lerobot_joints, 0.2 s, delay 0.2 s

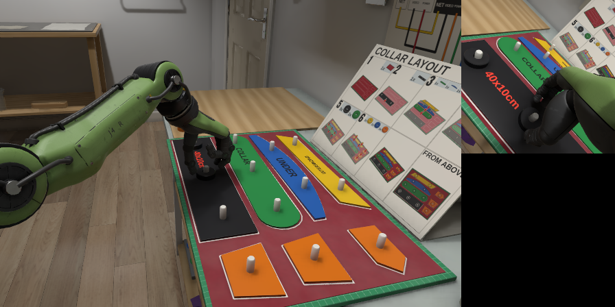R joints 27 18 80 -74 26, 620 -339 43, 0 -1 -100, 87 -50 0, 49, tips 15 15 124, 24 78 125, 6 79 126, -10 40 66. Torso joints 712. Base. Camera 65 -657 397, 81 38 -45, 44 -90 3
{"j1.pos": 27.3, "j2.pos": 17.8, "j3.pos": 79.6, "j4.pos": -74.0, "j5.pos": 26.2, "grip.pos": 51, "thumb_x.pos": 14.9, "thumb_y.pos": 15.0, "thumb_z.pos": 124.4, "index_x.pos": 23.6, "index_y.pos": 78.3, "index_z.pos": 125.3, "middle_x.pos": 6.0, "middle_y.pos": 78.8, "middle_z.pos": 125.5, "ring_x.pos": -9.8, "ring_y.pos": 40.2, "ring_z.pos": 65.6, "t1.pos": 711.8, "forward.pos": 0.0, "left.pos": 0.0, "turn_left.pos": 0.0}

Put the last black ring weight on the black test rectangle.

{"j1.pos": 33.7, "j2.pos": 15.3, "j3.pos": 78.6, "j4.pos": -78.2, "j5.pos": 21.6, "grip.pos": 51, "thumb_x.pos": 15.0, "thumb_y.pos": 14.7, "thumb_z.pos": 124.4, "index_x.pos": 23.5, "index_y.pos": 78.5, "index_z.pos": 125.3, "middle_x.pos": 5.9, "middle_y.pos": 78.8, "middle_z.pos": 125.5, "ring_x.pos": -9.9, "ring_y.pos": 40.2, "ring_z.pos": 66.1, "t1.pos": 711.7, "forward.pos": 0.0, "left.pos": 0.0, "turn_left.pos": 0.0}
